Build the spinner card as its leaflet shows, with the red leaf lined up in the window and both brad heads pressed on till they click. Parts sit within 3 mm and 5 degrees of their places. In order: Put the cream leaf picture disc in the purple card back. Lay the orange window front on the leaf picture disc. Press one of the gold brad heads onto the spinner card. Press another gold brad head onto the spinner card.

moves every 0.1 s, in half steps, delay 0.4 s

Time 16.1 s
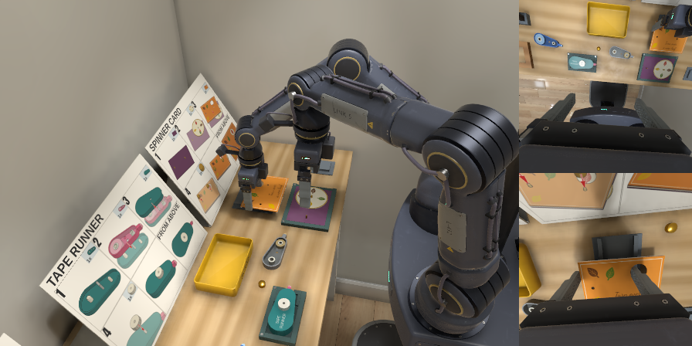C540 R491727498500600500525500597093e551618494 L523659430500600500525500597110e569590367

R542518487
R516514495
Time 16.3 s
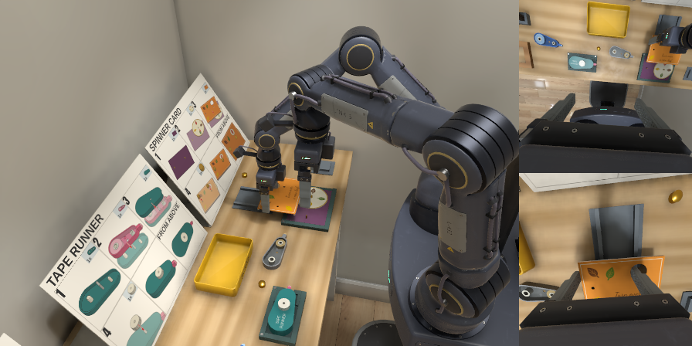C540 R504727495500600500525500597093e558611493 L523659430500600500525500597110e569590367

hold
hold
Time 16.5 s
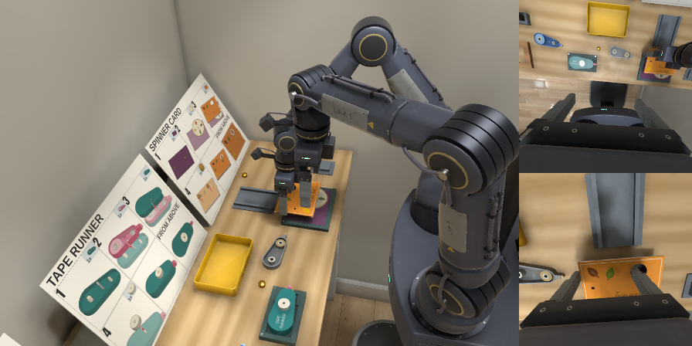C540 R515727492500600500525501597093e563606492 L523659430500600500525500597110e569590367

hold
hold
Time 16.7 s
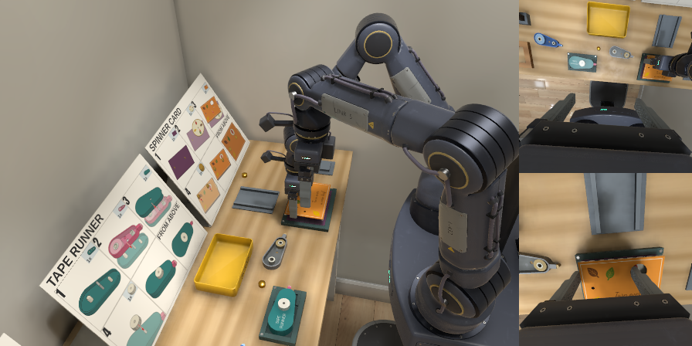C540 R520729490500600499525500597093e564605492 L523659430500600500525500597110e569590368

hold
hold
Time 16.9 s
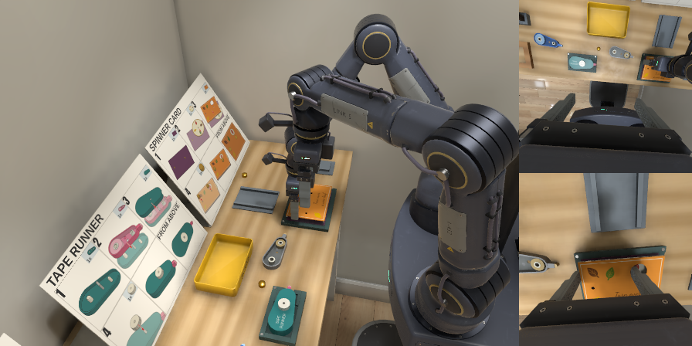C540 R521730490500600499525500597093e564605492 L523659430500600500525500597110e569590368

R502502500
R504506500
R504508500
R502508500
R502508500
R502508500
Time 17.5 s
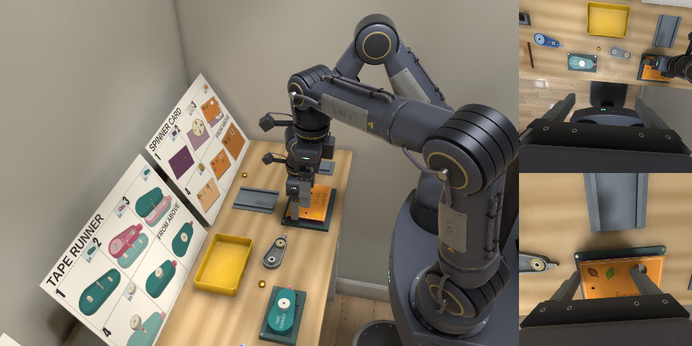C540 R521730490500600499525500597093e564606492 L523659430500600500525500597110e569590367

R502506500
hold
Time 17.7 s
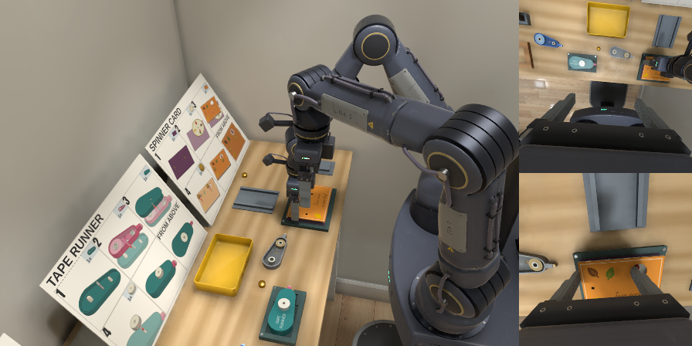C540 R521731490501600499525500597093e563606492 L523659430500600500525500597110e569590367

R500500498
hold
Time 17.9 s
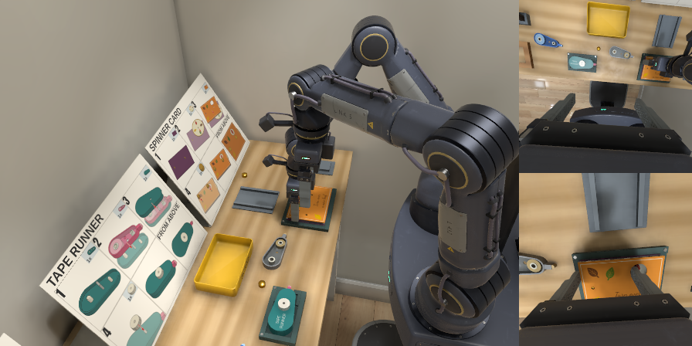C540 R521732490500600499525500597093e562607492 L523659430500600500525500597110e569590367

hold
R502498500500500500510
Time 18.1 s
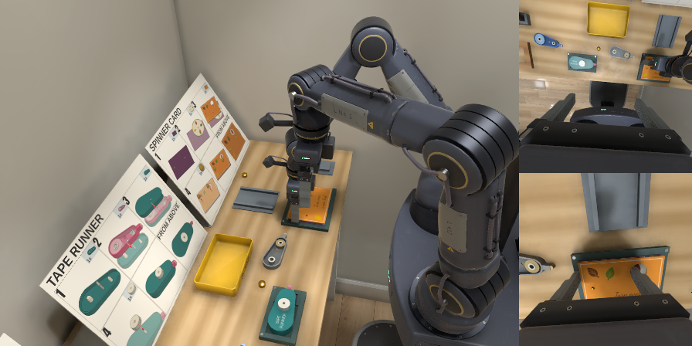C540 R521733490501600499525500597093e562607492 L523659430500600500525500597110e569590367

hold
hold
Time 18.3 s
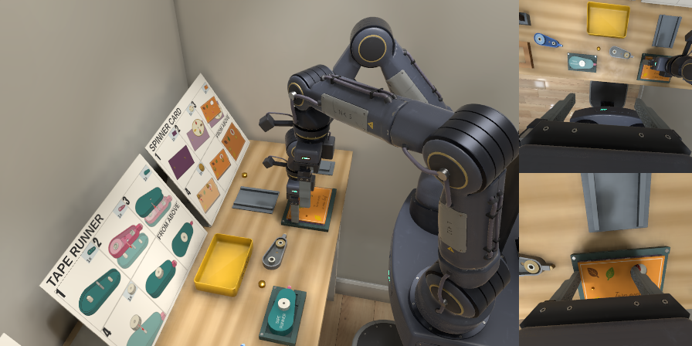C540 R521733490501600499525500597093e562607492 L523659430500600500525500597110e569590367

hold
hold
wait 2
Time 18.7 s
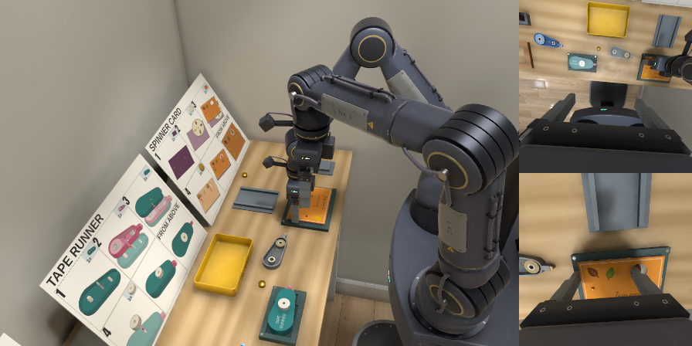C540 R521733490501600499525500597093e562607492 L523659430500600500525500597110e569590367

hold
R502480500 L494516498500500500460
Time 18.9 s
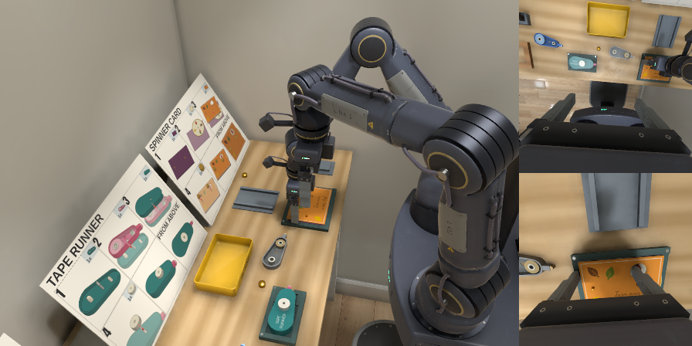C540 R521733490501600499525500597103e562607492 L523659430500600500525500597110e569590367

R496462506 L484536497500502500460
R475456527 L472562495500502500460
R452464552502500500460 L462582495500504500500
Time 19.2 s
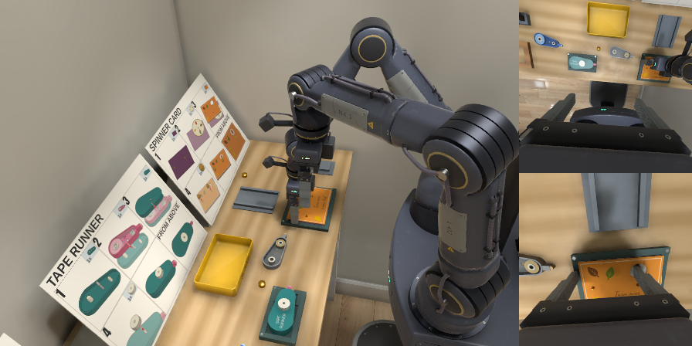C540 R521733490501600499525500597103e562607492 L523659430500600500525500597110e569590367

R431480576502500500460 L452600494500504500500
R419494587500500500460 L448608492500506502460
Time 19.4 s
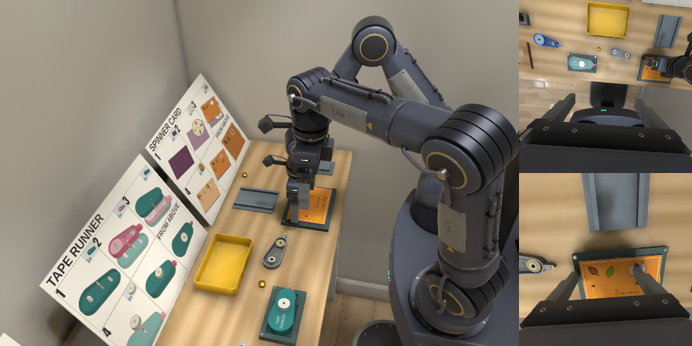C540 R521730490501600499525500597103e563607492 L522661430500600500526500597110e568590368

R415502595500500500500 L446612492500506502460
R417502593500500502460 L450610494502506502460
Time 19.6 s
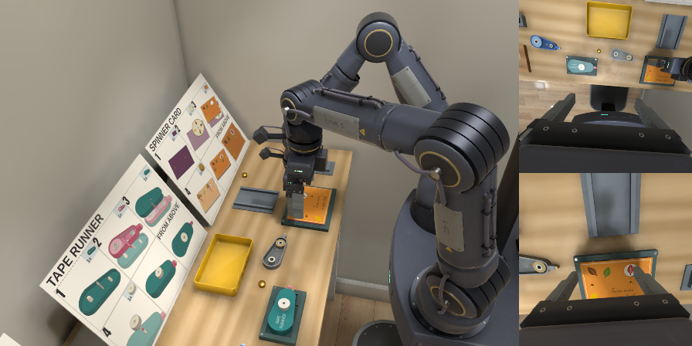C540 R517726494500600500525500597103e565605493 L519668430500600500526500596110e566590369

R417502589502500502462 L450608492502504502474
R417504591 L450608492500504502500
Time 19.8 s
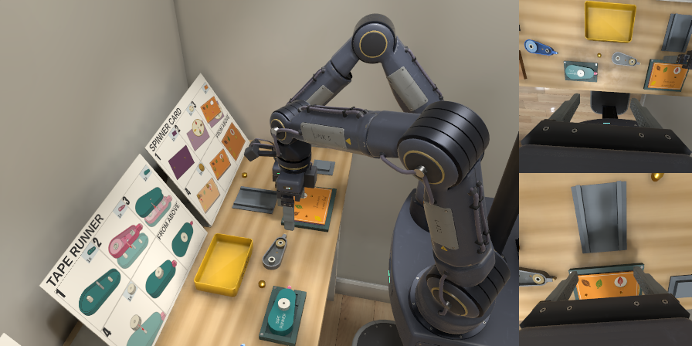C540 R510724502501600500525500597098e564607496 L513679429501600500528500596086e562591373

R421506585 L450610492500504500500
R434510574 L454604494500504500500
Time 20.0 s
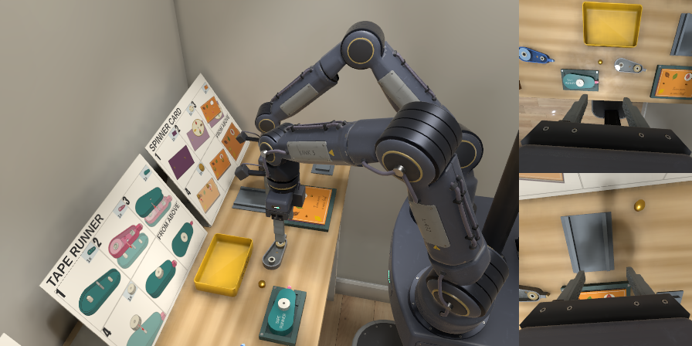C540 R500725512501600500525500597069e559613501 L508691428500600499531500595057e555594377

R459518545 L466590495502504502500
R483524519 L480572495
